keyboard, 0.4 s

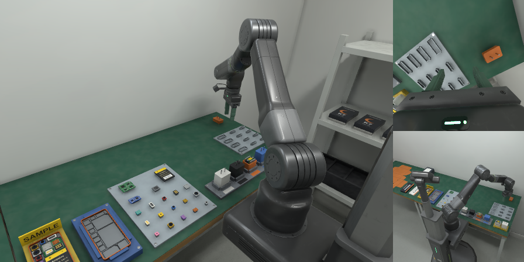R 204 548 1172, 0 100 0, -24 0 97, 68. Base. Camera 643, 3 48 87, 100 -6 0

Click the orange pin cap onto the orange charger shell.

> a28 f12 w68 q15
